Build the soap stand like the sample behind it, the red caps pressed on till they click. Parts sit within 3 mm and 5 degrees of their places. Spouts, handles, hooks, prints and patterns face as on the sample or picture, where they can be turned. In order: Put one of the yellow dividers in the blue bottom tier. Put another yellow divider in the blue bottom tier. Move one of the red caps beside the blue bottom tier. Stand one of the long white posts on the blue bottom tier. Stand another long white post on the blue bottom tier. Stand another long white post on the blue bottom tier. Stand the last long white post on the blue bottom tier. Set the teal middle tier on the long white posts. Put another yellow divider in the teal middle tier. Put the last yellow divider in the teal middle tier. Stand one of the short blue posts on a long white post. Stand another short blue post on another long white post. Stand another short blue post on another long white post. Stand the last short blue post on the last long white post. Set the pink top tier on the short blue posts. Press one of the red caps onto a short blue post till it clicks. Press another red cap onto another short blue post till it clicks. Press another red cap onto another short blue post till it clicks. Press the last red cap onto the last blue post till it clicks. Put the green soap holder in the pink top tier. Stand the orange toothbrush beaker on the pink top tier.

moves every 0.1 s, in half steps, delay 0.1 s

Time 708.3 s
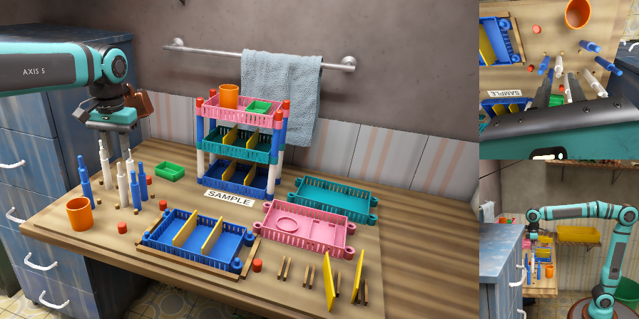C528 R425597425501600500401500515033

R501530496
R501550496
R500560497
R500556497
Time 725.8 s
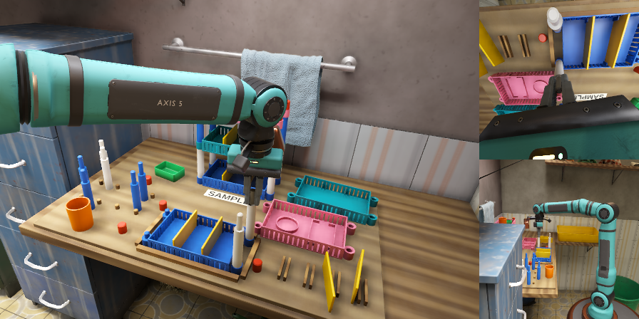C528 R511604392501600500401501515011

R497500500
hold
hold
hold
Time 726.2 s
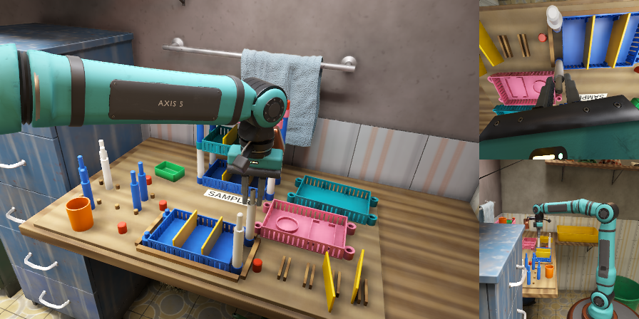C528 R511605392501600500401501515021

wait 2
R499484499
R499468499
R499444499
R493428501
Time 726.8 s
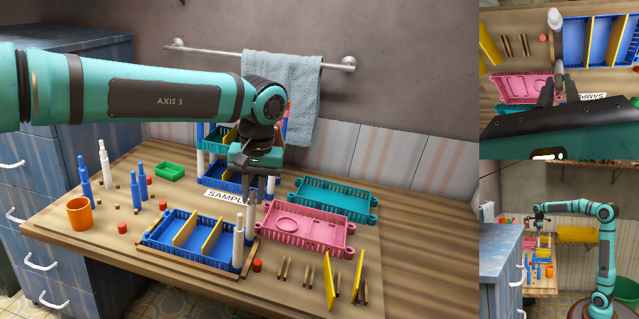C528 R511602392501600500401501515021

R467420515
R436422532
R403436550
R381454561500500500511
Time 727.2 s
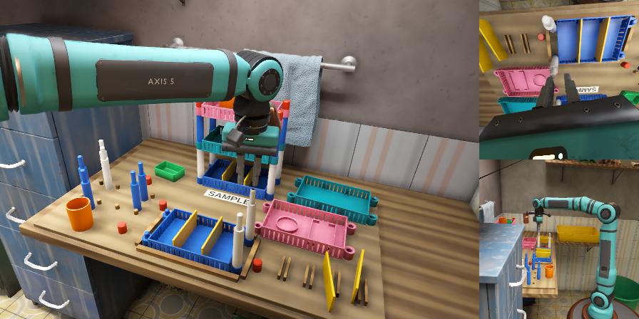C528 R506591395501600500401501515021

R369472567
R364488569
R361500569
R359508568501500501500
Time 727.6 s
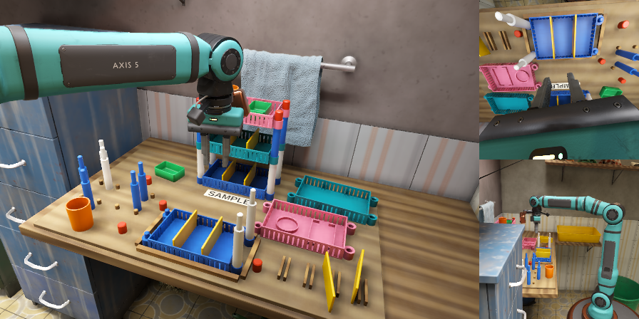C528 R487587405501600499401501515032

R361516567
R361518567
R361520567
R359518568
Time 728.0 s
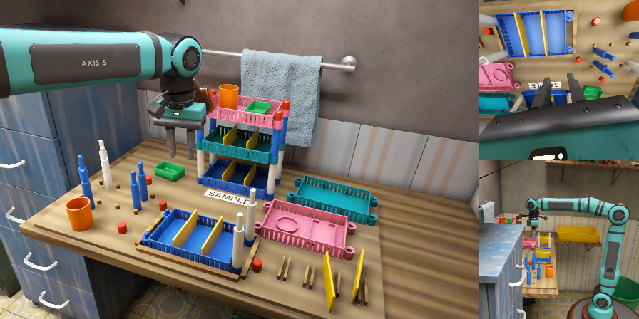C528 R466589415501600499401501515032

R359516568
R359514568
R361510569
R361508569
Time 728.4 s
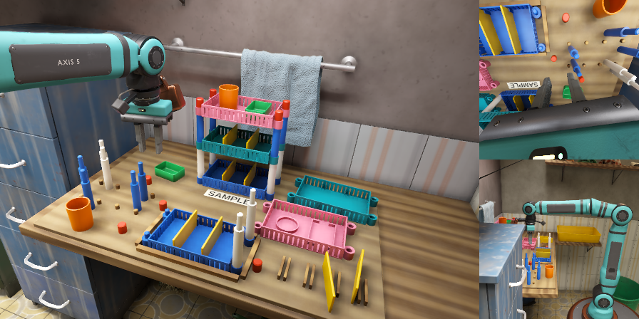C528 R445592426501600499401501515032

R361508569
R364508569
R371510565
R382510560
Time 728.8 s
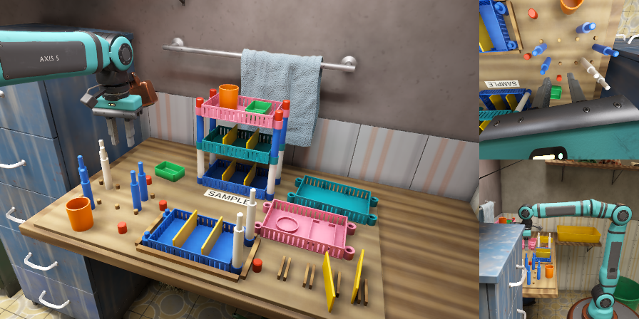C528 R424593437501600499401501515032

R403512550
R423514539
R452516525
R474516511
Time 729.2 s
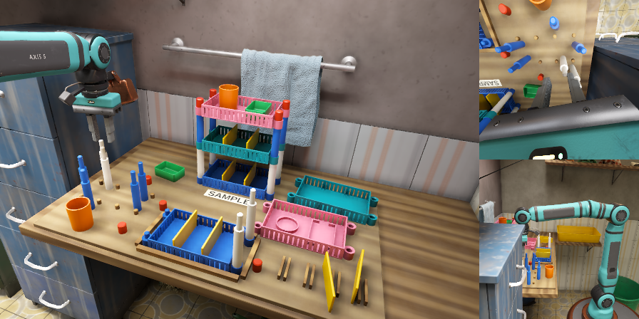C528 R409595445501600500401501515032

R491510503501500501500
R499504499
hold
hold
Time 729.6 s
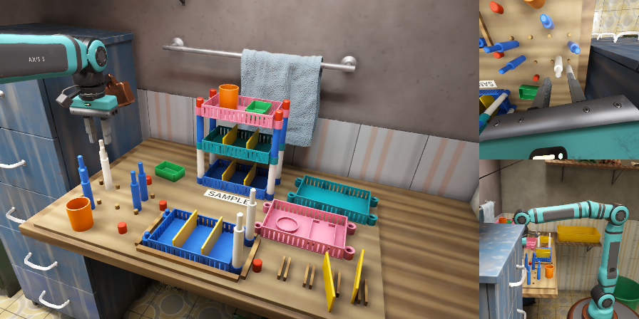C528 R407597446501600500401501515032

hold
hold
R501498496
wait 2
R504512496
R504530496
R504548496
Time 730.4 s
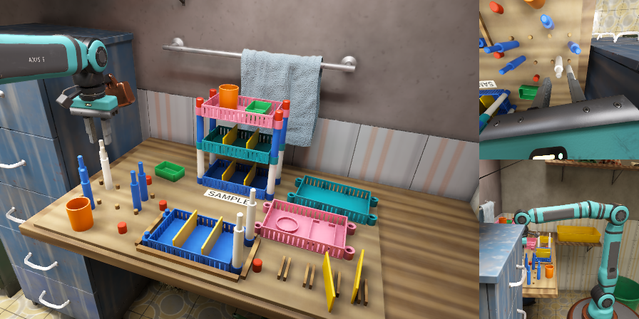C528 R407598445500600500401500515032

R501560496
R501556496
R500546497
R500528497
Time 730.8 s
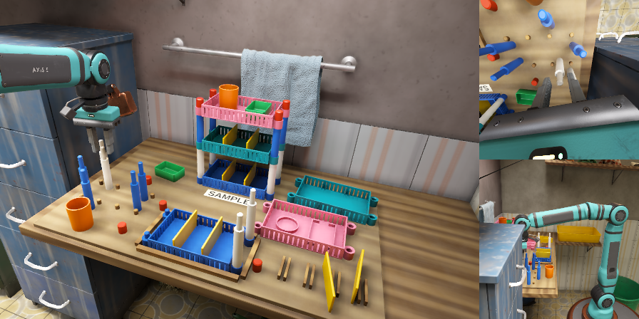C528 R408606445500600500401500515032

R500514497
hold
R500500497500500500468
hold
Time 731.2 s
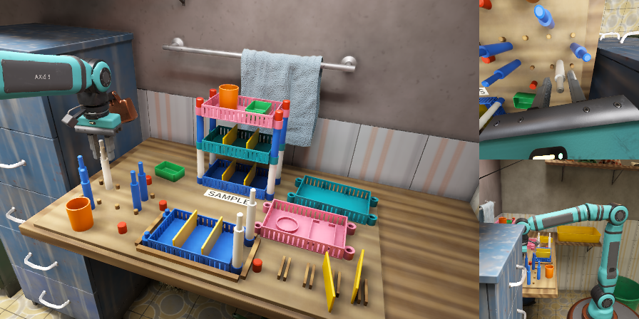C528 R408610445500600500401500515032

hold
hold
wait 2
R500482497
R503466494
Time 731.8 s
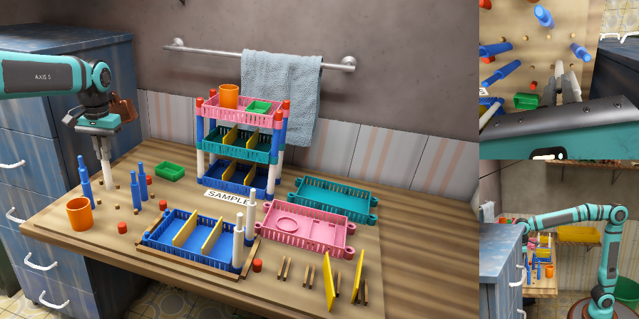C528 R408610445500600500401500515011

R512452477
R524448456
R540450427
R555452404
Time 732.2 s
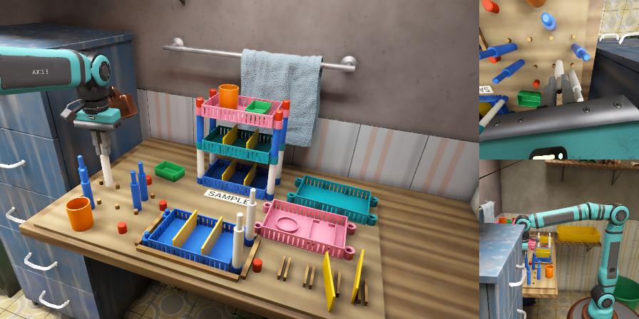C528 R409605443500600500401500515011

R563458387
R568462380500500500500
R569466379
R572470379500500500500
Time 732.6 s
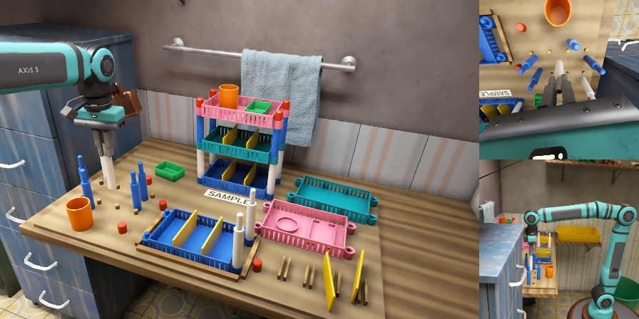C528 R418598428500600500401500515011

R578478382
R585486386
R593492392
R597496396
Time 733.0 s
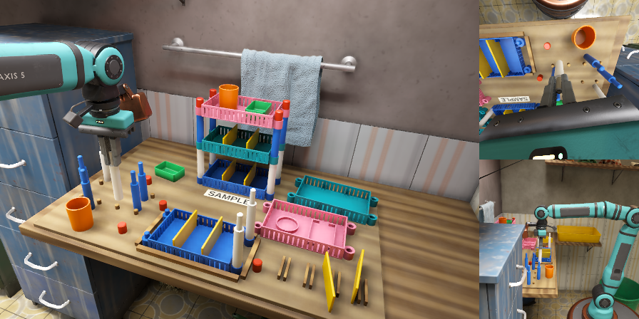C528 R429594410499600501401499515011

R594500405
R586504413
R570508429
R554512444
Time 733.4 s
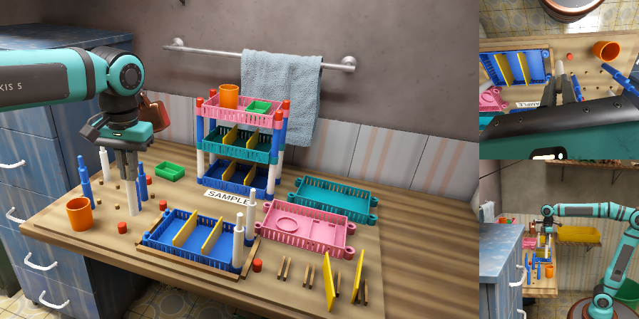C528 R443594395499600501401499515011

R536516465
R520516480
R507512493500500500500
hold
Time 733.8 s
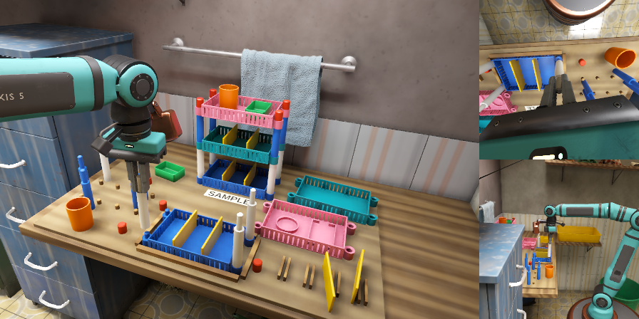C528 R450597388500600500401500515011

hold
hold
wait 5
R496504499
R496512499
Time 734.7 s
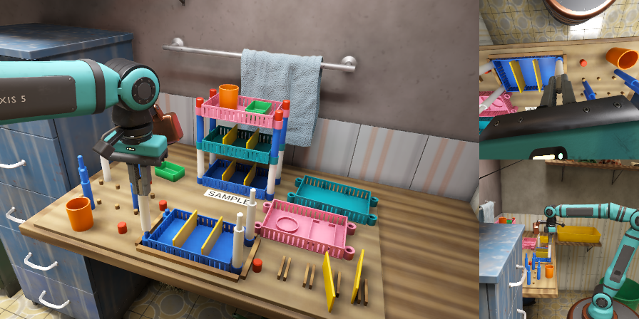C528 R451598388500600501401499515011

R496518499
R499522499
R499524499
R499526499
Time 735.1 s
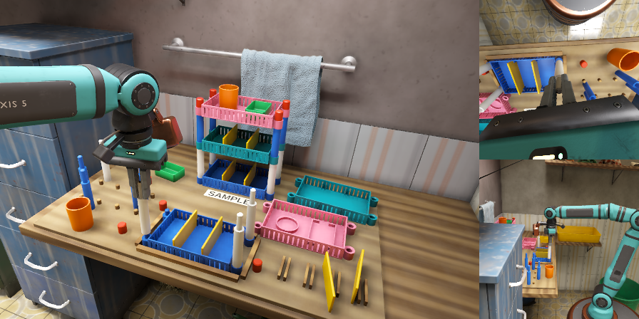C528 R450600388500600501401499515011

R499526499
R499528499
R499528499
R499526499
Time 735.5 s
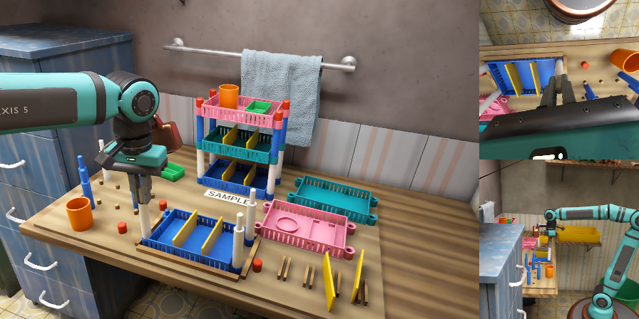C528 R450604388500600501401500515011

hold
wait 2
R499508499
R499502499500500500510
hold
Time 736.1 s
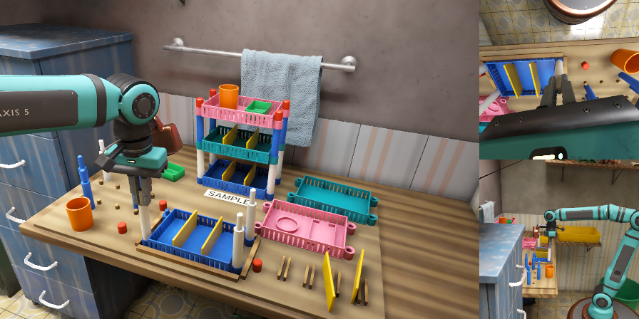C528 R450604388500600501401500515011

R499500499
hold
hold
hold
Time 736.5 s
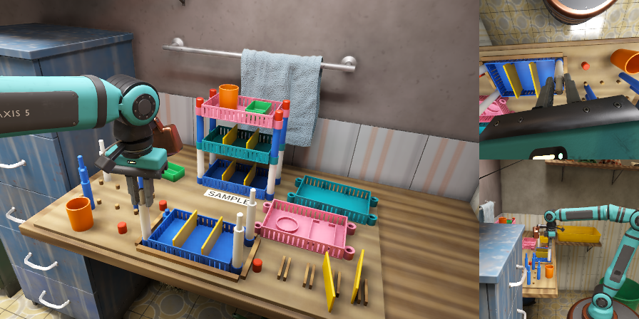C528 R450605388500600501401500515021

hold
R499484499
R499468499
R499446499
R496428504
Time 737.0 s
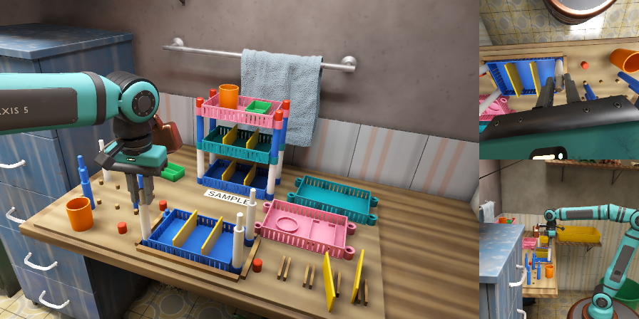C528 R450602388500600501401500515021

R479422527
R458428558
R435448591
R423468612500500500511
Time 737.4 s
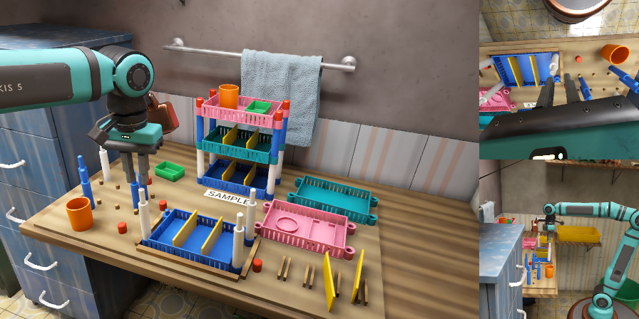C528 R447591393500600501401500515021

R414488624
R412504628
R411512629
R408516629
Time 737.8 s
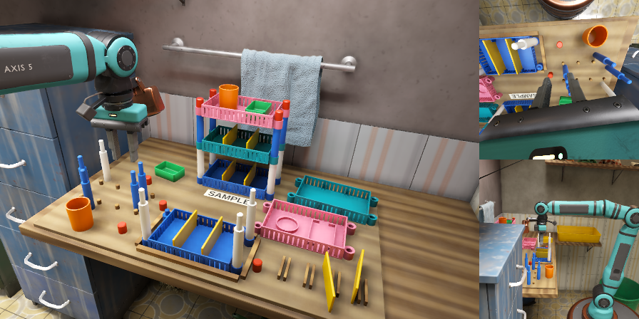C528 R435589411501600500401501515032

R405514629
R404512628
R403510626
R404510622
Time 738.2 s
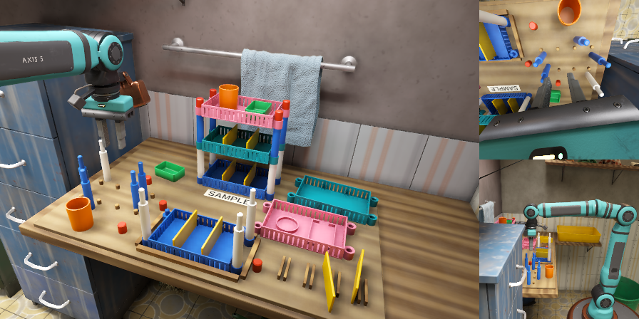C528 R421592431501600500401501515032

R408512615
R418514605
R431516587
R448516567
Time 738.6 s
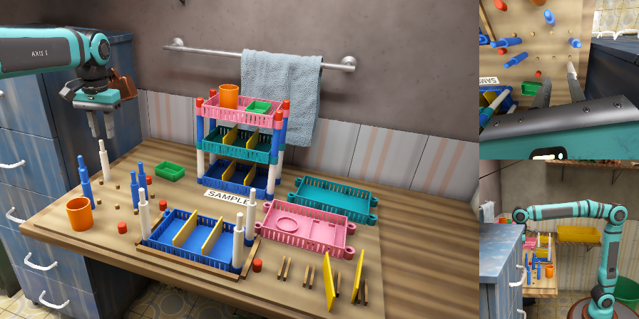C528 R407594449501600500401501515032

R467518541
R481514521
R493510507500500500500
hold
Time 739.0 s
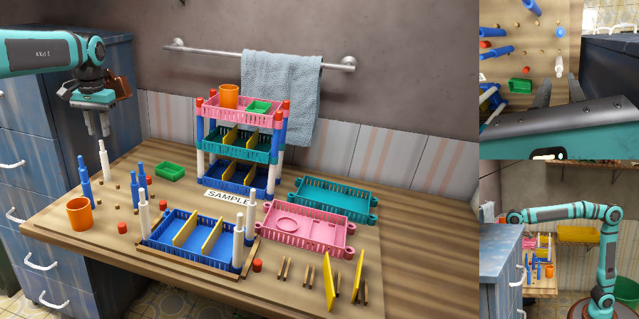C528 R402597456500600500401500515032

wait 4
R501498496
hold
R503498494
hold
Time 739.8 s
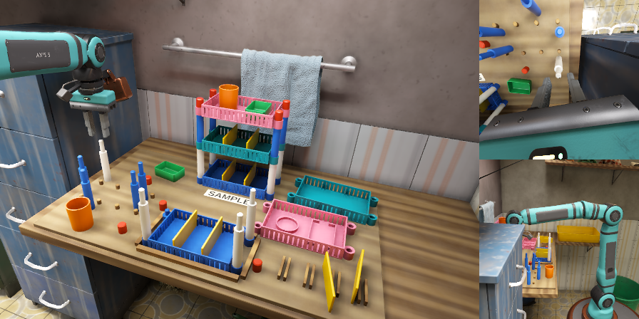C528 R402597456501600500401501515032

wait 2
R501496499
hold
R501498499
R500512497
R500530497
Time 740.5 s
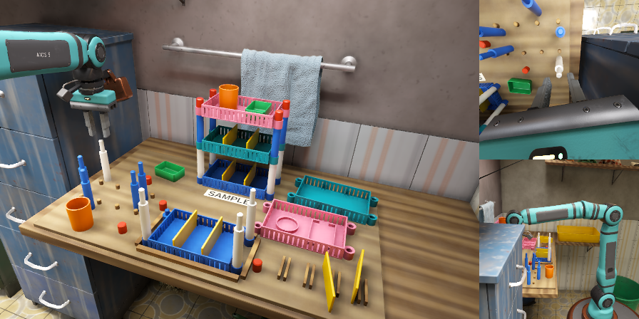C528 R402597456501600500401501515032

R500548497
R501558499
R501556499
R501546499
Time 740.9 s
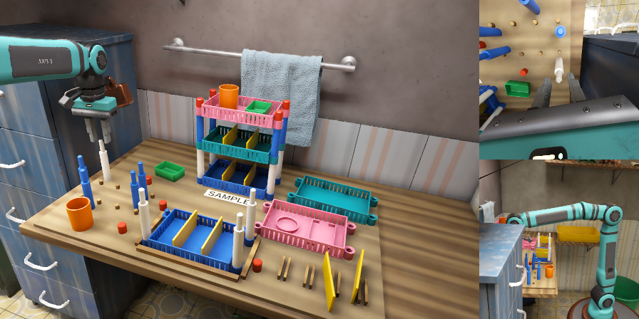C528 R402603456501600500401501515032

R501530496
hold
hold
R500498497500500500468
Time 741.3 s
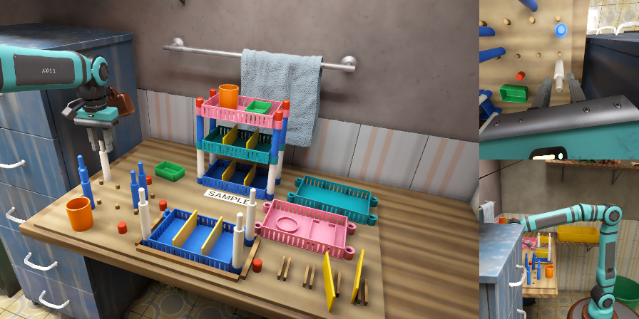C528 R402609456501600500401501515032

hold
hold
hold
hold
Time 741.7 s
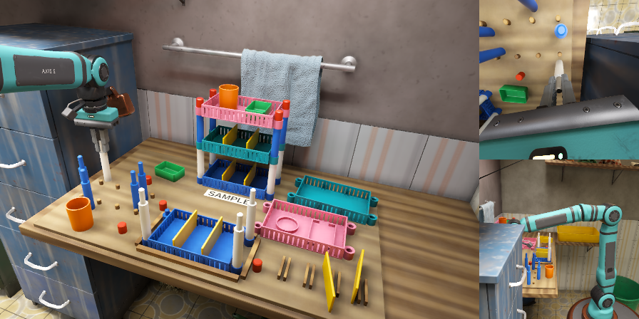C528 R402610456501600500401501515011

hold
R500482497
R506466497
R524452493
R552446488
R589450480
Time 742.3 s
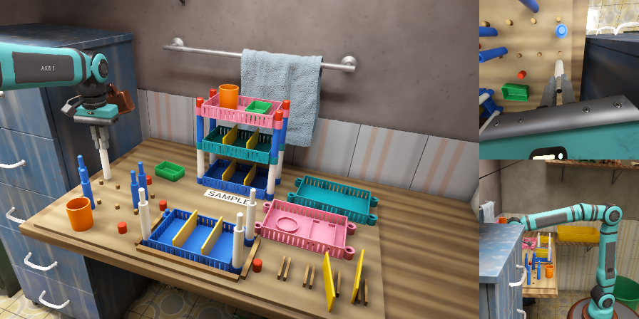C528 R403606456501600500401501515011

R618458471
R638468463
R645476456
R645482445
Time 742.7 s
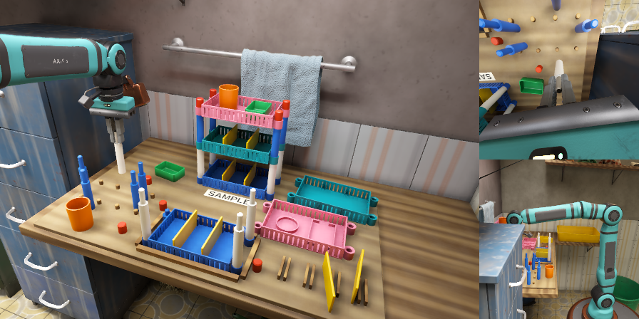C528 R418600453500600500401500515011

R638484432
R625486414
R613486395
R595486379
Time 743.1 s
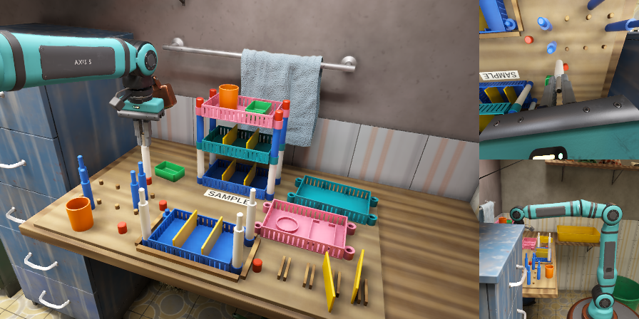C528 R439597444500600500401500515011

R578486368
R561486368
R546490376
R535496396
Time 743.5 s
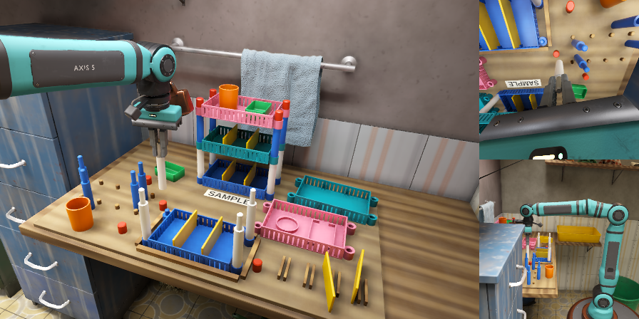C528 R453596425500600500401500515011

R523504418
R513510445
R506512469
R502510487
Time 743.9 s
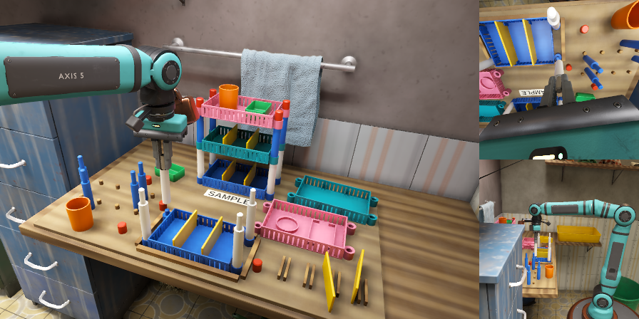C528 R458596411500600500401500515011

hold
hold
hold
hold
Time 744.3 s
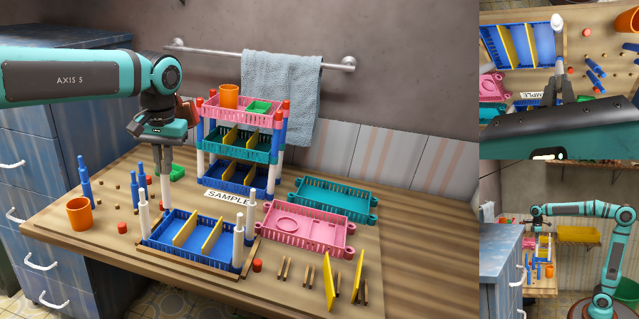C528 R458597410501600500401501515011

hold
hold
R497498500
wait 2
R497504500
R497512500
R497518500
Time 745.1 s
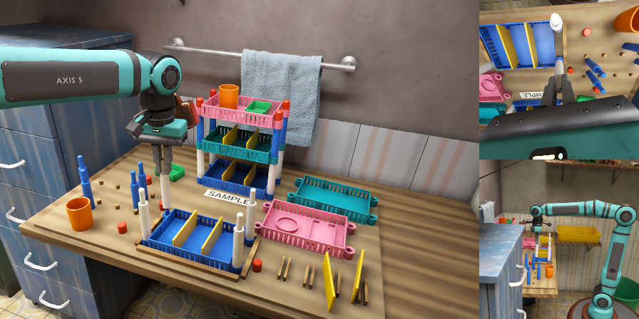C528 R458598410501600500401501515011

R497522500
R499524499
R499526499
R499526499
